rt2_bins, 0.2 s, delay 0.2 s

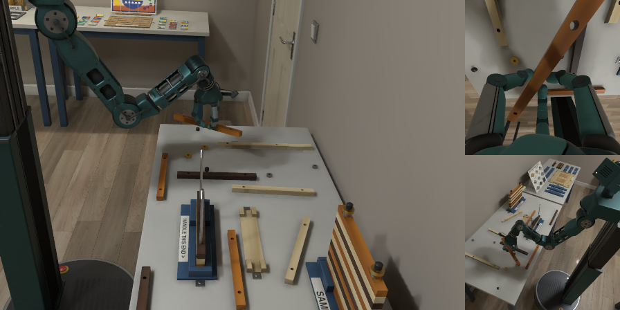R 520 136 156, 3 1 -100, -59 -80 -2, 21, tips 0 -26 153, 13 8 149, -13 7 149. Base. Camera 391 -1295 864, 13 86 -50, 99 -12 6

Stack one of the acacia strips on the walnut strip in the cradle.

0 124 89 146 129 126 103 245 128 128 128 128 128 128 128 128 128 128 128 128
